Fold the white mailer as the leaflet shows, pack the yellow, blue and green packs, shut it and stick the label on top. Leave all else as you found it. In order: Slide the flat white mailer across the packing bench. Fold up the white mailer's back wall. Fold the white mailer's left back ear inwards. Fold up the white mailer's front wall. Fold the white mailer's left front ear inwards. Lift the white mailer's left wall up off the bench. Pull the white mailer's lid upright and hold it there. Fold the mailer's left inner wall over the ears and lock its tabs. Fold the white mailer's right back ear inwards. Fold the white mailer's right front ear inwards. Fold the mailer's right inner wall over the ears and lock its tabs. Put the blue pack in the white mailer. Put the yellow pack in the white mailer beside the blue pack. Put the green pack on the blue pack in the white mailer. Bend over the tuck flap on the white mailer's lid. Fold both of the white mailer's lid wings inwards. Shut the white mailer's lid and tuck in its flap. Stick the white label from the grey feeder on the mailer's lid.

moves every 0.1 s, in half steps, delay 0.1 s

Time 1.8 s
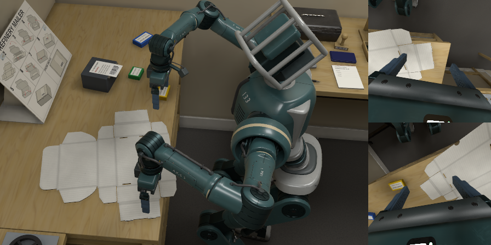C546 R487757533499600500477499403110e524713597 L485766436499600500478500403110e549719397

hold
R500496500 L500496500
R500486500e500486500 L500486500e500486500
R500474500e500472500 L500474500e500472500
R500462500e500462500 L500462500e500462500
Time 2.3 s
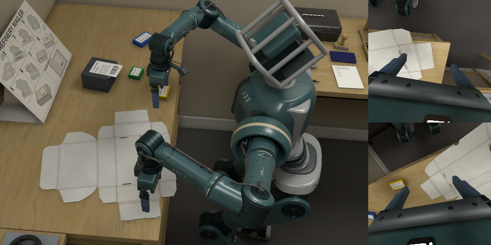C546 R487754533499600500477499403110e524710597 L485763436499600500478500403110e549716397

R500452500e501458498 L500452500e500456500
R500448500e501454498 L500448500e501452503
R500450500e501454498 L500450500e501454503
R500460500e500458500 L500460500e500460500
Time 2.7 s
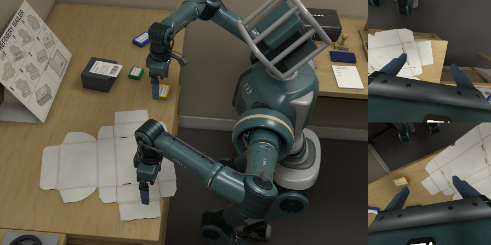C546 R487745533499600499477499403110e525703597 L485753436499600500478500403110e549708398

R500462500e500460500 L500462500e500460500
R500464500e500462500 L500462500e500462500
R500462500e500462500 L500462500e500464500
R500462500e500462500 L500462500e500462500
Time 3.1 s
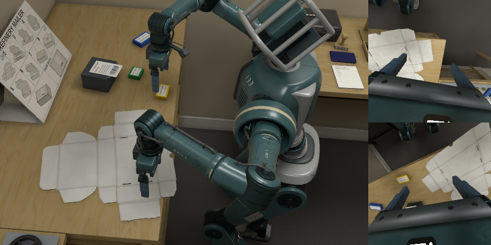C546 R487735533499600500477499403110e525692597 L485744436499600500478500403110e549698398

R500462500e500462500 L500464500e500462500
R500462500e500462500 L500462500e500462500
R500462500e500462500 L500462500e500462500
R500462500e500462500 L500462500e500462500
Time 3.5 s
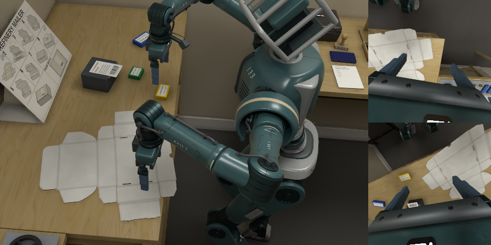C546 R487727533499600500477499403110e525684597 L485736436499600500478500403110e549690398

R500462500e500462500 L500464500e500462500
R500462500e500462500 L500462500e500462500
R500466500e497464501 L500464500e498464499
R500474500e497466503 L500472500e499468497
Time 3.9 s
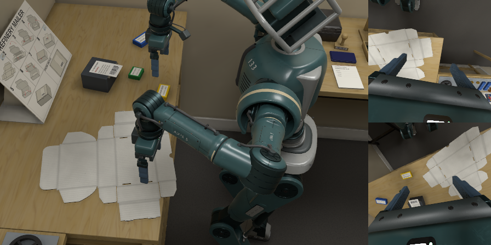C546 R487720533499600500477499403110e525678597 L485729436499600500478500403110e549684398

R500488500e498478504 L500488500e499480497
R500496500e499492502
hold
hold
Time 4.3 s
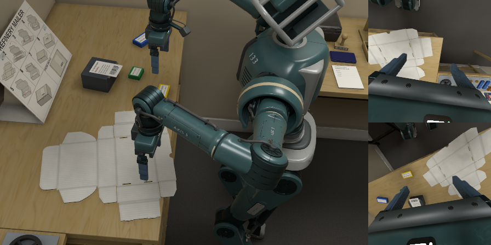C546 R487718533499600500477499403110e524673597 L485727436499600500478500403110e548679397

hold
B500501500
B499504503
B497510507
B495517511
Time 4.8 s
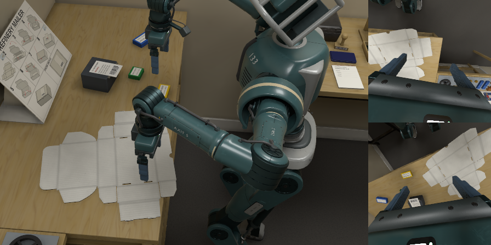C546 R487718531500600499478499402110e524673595 L485726434499600500478499402110e550679395

B493524514
B492528517
B491532520
B490534521
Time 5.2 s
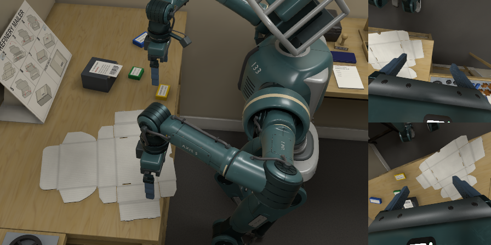C546 R487717516500600499482499402110e522673585 L490726419499600500482500402110e554679385

B490535522
B490535522
B490533521
B491530519
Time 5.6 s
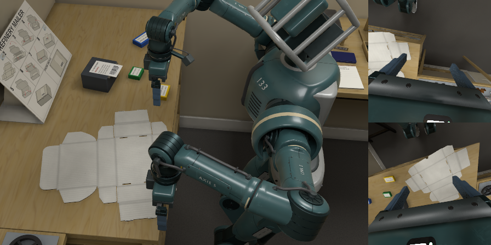C546 R489717491500600500489500401110e518673560 L498726395499600500489500401110e566679364

B492526517
B494522514
B496516510
B498509506
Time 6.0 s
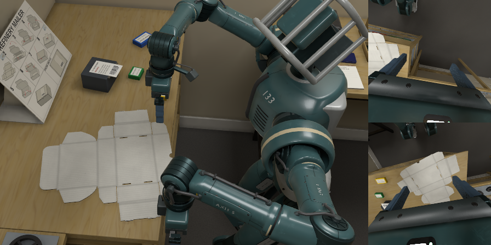C546 R491717477500600500493500400110e517673547 L504726381499600500494500400110e574679353

hold
hold
hold
hold
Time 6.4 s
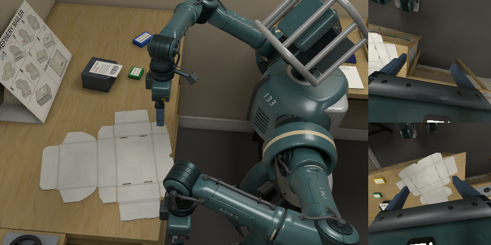C546 R491717476500600499494499400110e517673546 L505726381499600500494500400110e574679353

hold
hold
L497500501
L494504504503502503500
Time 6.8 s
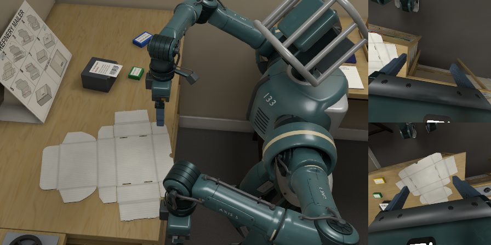C546 R491717476500600499494499400110e517673546 L505726380499600500494500400110e574679353

L489506506505504509500
L483508510506504511500e504510495
L477512512507504514500e503506497
L471512516508506517500e504512495
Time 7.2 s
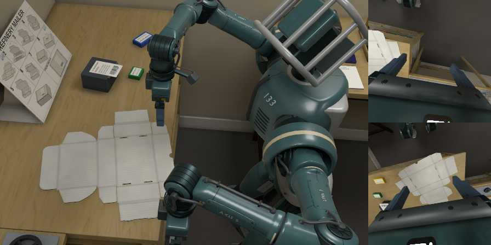C546 R491717476500600499494499400110e517673546 L501728382492600504491503400110e575681352

L467512520511508520500e503522493
L461512524511510525500e501524492
L456510531514512528500e502530490
L452508535515514531500e500530491
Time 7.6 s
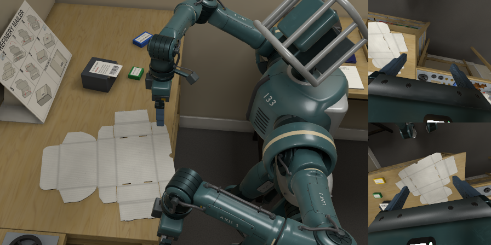C546 R491717476500600499494499400110e517673546 L493731387476596513483509402110e575686350

L448504543515516535500e500534491
L446498548516516538500e500536491
L444492552518516543500e496538494
L440484557517518545500e495542491
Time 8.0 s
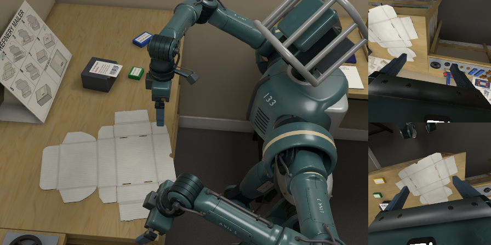C546 R491718476500600499494499400110e517673546 L482731397454584528468514406110e574693349

L440474561517520551500e489542495
L440466561515520555500
L441454559513520560500
L443444556506520566500
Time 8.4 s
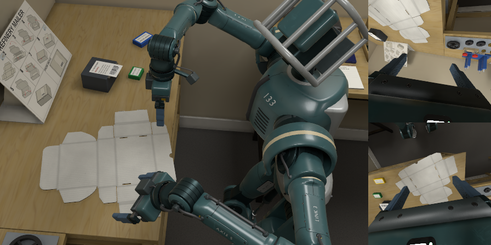C546 R491717476500600499494499400110e517673546 L471725408434562543452509413110e572700348

L445436550498520574500
L449436541489518578500e475544502
L458440532481516577500e477534503
L468450523474514574500e478524506
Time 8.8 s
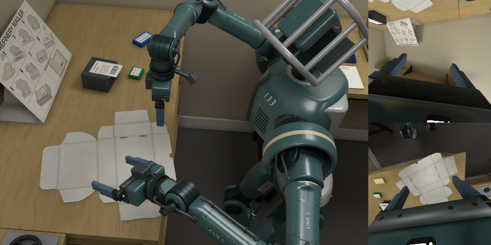C546 R491717476499600499494499400110e517673546 L459711419417519553444472422110e566712348

L477462518466512572500e480526506
L485476520460510570500e480520506
L493488525456512566500
L501500533449516565500
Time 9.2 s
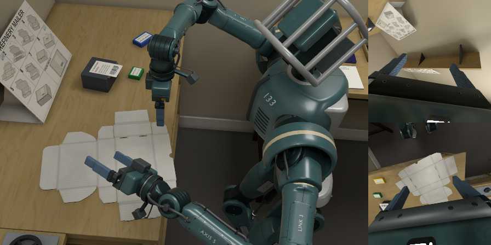C546 R491717476500600499494499400110e517673546 L456705423419495558460433438110e563715349

L511512540444518567500
L521526546441522568500
L532540556440526567500
L542552562437532568500e477504507
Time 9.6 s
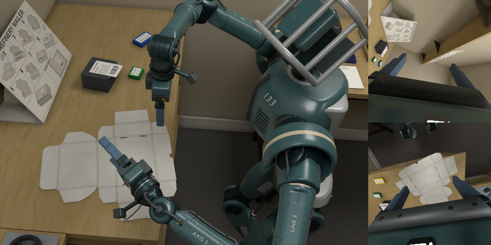C546 R491717476500600499494499400110e517673546 L459709433434485574496403476110e559719351

L553560567435536572500e474502508
L563564569434542576500e469498510
L571566571433548582500e467498511
L575560568436554590500e461492514
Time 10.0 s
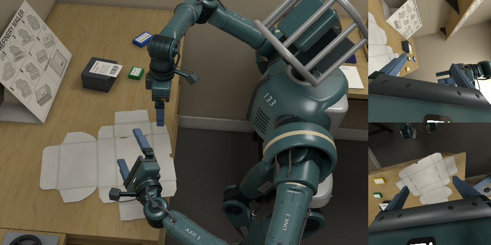C546 R491717476500600499494499400110e517673546 L473723449468500595555419519110e552719353

L575556562439560593500e455488517
L571552551443564595500e455482517
L564550539446566597500e454474519
L551548523451566592500e456470520
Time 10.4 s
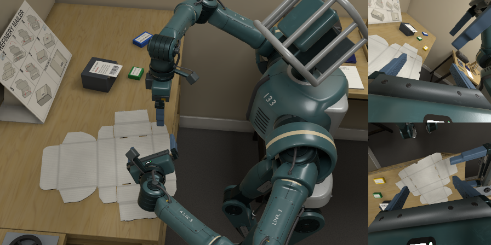C546 R491717476500600499494499400110e517673546 L486734459499528596596474509110e545717356

L537548505453566586500e461462518
L524548491455564578500e466460518
L511542481454562574500e465462520
L500536471453560567500e471460520
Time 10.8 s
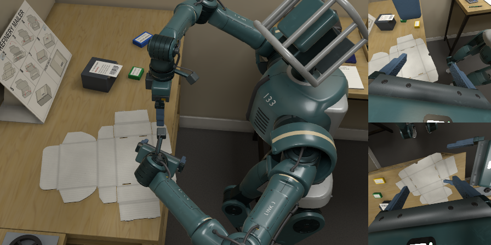C546 R491717476500600499494499400110e517673546 L493745459513567573583533455110e535708361

L490530463454558559500e473458521
L480522456455554552500e482454516
L474514454457550549500e484460517
L473506453460546541500e489462515
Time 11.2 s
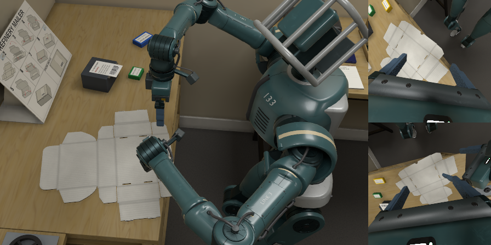C546 R491718476500600500494499400110e517674546 L490750450504590543541537417110e531699365

L470498454460540535500e493460512
L469494456462534531500e492468514
L471490461466530527500e495470511
L474488465471526522500e498470510
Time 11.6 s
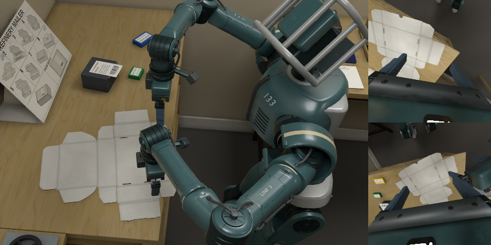C546 R491717476500600499494499400110e517673546 L484749441492598520513521403110e529694367

L479486469475522517500
L483486475478518514500
L487490481483512510500
L490492489489508506500
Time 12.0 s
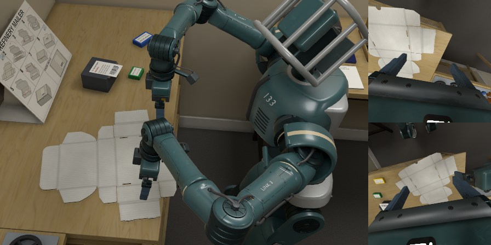C546 R491717476500600499494499400110e517673546 L479745435481598503495503400110e529689369

L494496493494504504500
hold
hold
hold
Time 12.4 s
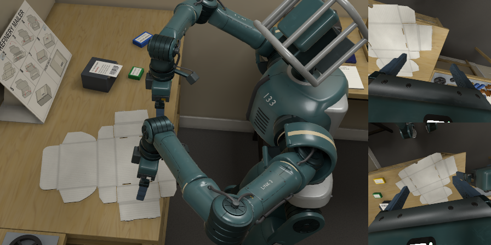C546 R491717476500600499494499400110e517673546 L479745434479598501493500400110e529688369

R479524523497506503460 L489512504507484499460
R456546546495512507460 L478524506513470499460
R444558558492514508460 L472532509516464498460e491510505
R445556556491514509460 L473530508514464498460
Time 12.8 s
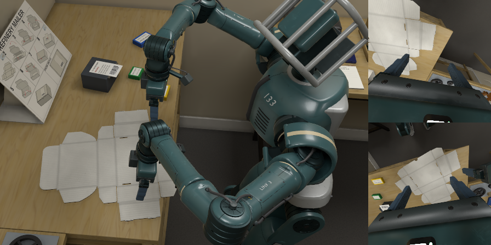C546 R484725484496600496487496401089e516678554 L475749435479598505511507401090e528690369

R447556555491514509460 L475530507514464498460
R447556555491514509460 L475530507516464498460
R447556555493514510460 L473530508516464498460
R447556555494514508460 L473528508516464498460
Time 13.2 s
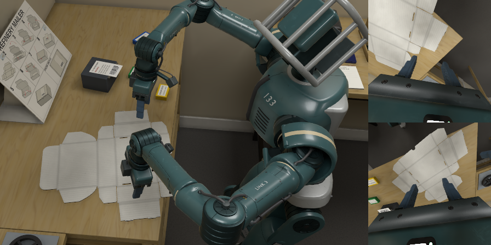C546 R472737495488599491478489403053e517685565 L469755436479597511536518408054e525693371

R447556555492514508460 L473528506515464500460
R445556556491514509460 L473530506515464500460
R445554556491514509464 L473530508514464498464
R446554557494514508500 L473530508514464498500
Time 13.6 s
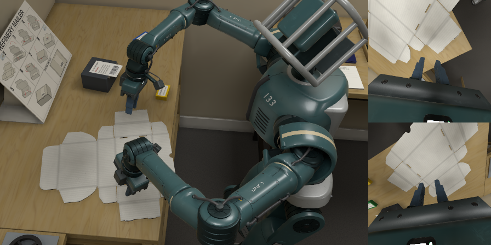C546 R461749507482597487469482407017e518693573 L464762438477596516559527424018e523697372

R446556557494514508500 L472528505515464500500
R447556555491514509500e507528523 L472528505515464500500e492510508
R446554557491514509500 L473528506516464498500
R446554557491514509500 L473528508516464498500
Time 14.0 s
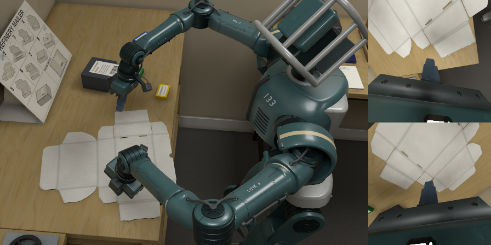C546 R451759518475596485462476411000e519699577 L458767439473594519575533442000e522699373

R447556555491514509500 L473530506516464498500
R445554555493514510500 L472530505514464498500
R446554557493514510500 L472530505514464498500
R451550553494514508500 L473528506513466499500
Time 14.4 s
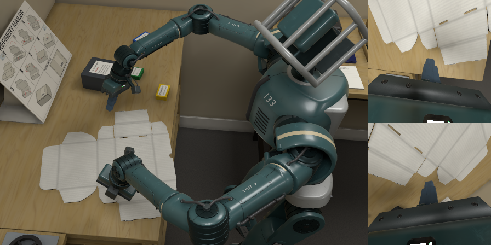C546 R438773531466592482454467417000e520708580 L452774440469592522589537472000e519704376

R468532534496510505500 L483516503509478500500
hold
R500500500
hold
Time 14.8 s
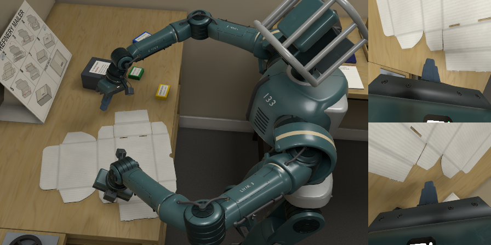C546 R435777536464591482451465420000e520711579 L450776441467591523591538482000e518705377

hold
hold
R502526501 L502528501
R504556502 L505554504
R504572502 L504568506
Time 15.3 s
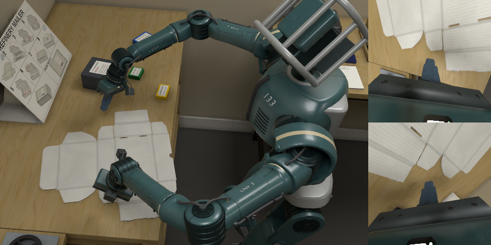C546 R435778536464591482451465420000e520712579 L450778441466591523591538482000e518706377

R504566500 L502560505
R504546500 L503544503
R503530499 L501528503e494506508
R500520500 L500520500
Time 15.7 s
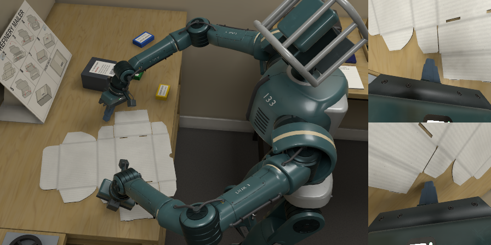C546 R436792536464591482451465420000e520719577 L450791442467591523591538481000e516712379

R499518502 L498518499
R499510502
L500510500
hold
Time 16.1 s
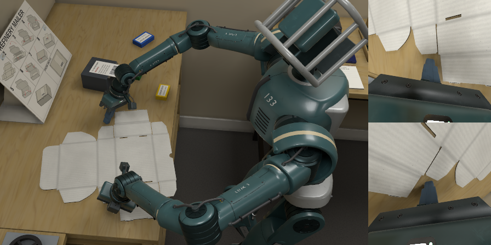C546 R436794536463591482452465420000e520720577 L450793442466591523591538482000e516712380

R500508500
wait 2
R512510497 L508510506
R524510491 L519510513
R536510488 L527510518501500498500
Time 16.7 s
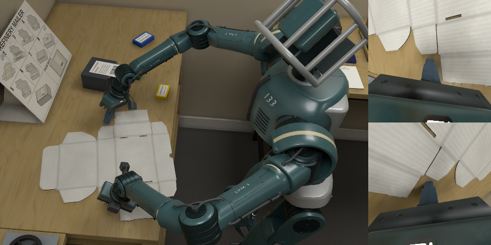C546 R436794536463591482452464420000e520720577 L450793442466591523590539482000e516712380

R542510488 L531510520
R545512492 L527510512
R549512493 L525510502
R554512496 L525510498
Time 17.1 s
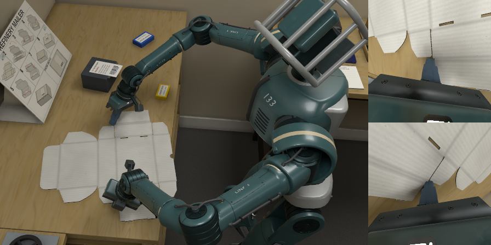C546 R443794534462591482452464420000e524718584 L454793445465591523590539482000e517712379

R558512497e520488529 L528510495
R563512497 L527510492
R570512496 L530510491
R572512495 L531510490
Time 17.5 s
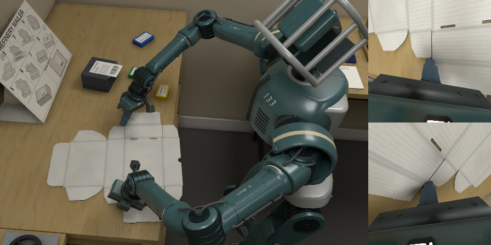C546 R455794533462591481452464420000e528716590 L459793444465591524590539482000e519711376

R570512494 L528510491
R559512495 L523510493
R547512497 L519510495
R529512498 L513510495
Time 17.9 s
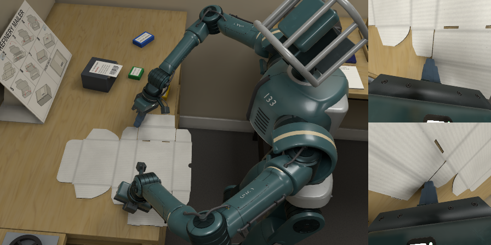C546 R466794532462591481452463420000e533715595 L463793443465591524590539482000e521711373

R516512498500500496500
hold
L505510498
R508510501 L503504497497500497540
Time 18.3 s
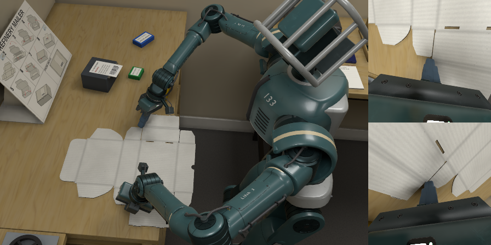C546 R468794532462591481452463420000e534715595 L464793442465591524590539482000e521711373

R505496504 L495476491501496494540
R499480506500500496540 L487448485506492487540
R493464506501498498540 L485448489513488481540
R496462500502498501540 L493472495516484474540
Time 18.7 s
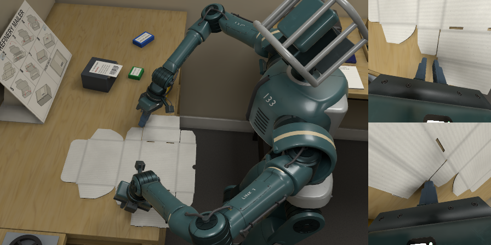C546 R468791533464591481451464420004e534713596 L462786440470592525593534487026e523708372

R506472487505496502540 L497490501517484471540
R515482476507494503540 L497492501520484469540
R520488469509492504540 L497492501520482469540
R523492468509492504540 L497492501519480471540
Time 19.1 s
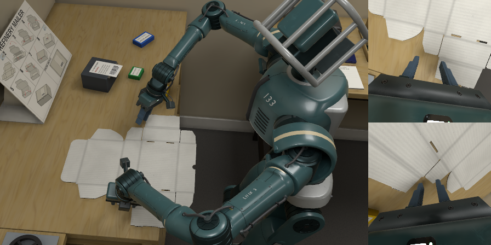C546 R470786530463591483455467417040e533711595 L462783440486593535599514502062e522710373

R523496468507492503540 L497490501519482471534
R523496468507492503540 L498492499517482471500
R523494468509490504538 L497490501517482471500
R523494467509492504500e482492481 L497490501519482471500
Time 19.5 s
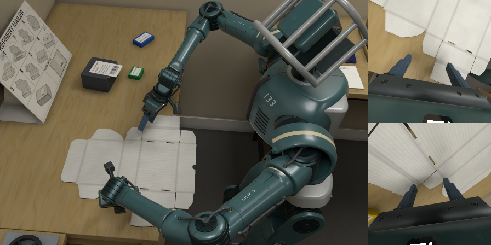C546 R474785524462591486460470413071e531711593 L461782440499589545599494514093e521712374

R523494468507492503500e481490479 L497490501519482471500
R521494468507492503500 L497490501519482471500
R521494468510492502500 L496490500517482471500
R523494468510492502500 L494488499519482471500
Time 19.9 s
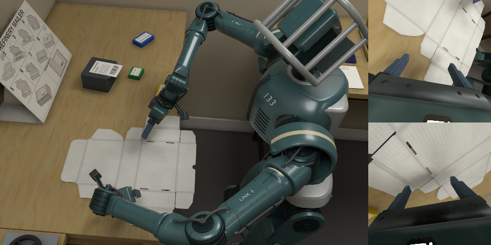C546 R479783516460591490467475409100e526709588 L461779441512580559591468526100e519716376

R523494467507492503500 L496488500519482471500
R523494468507492503500 L495490502517482471500
R523494468509492504500 L495488502517482472500
R521494468509492504500 L494488499519482471500
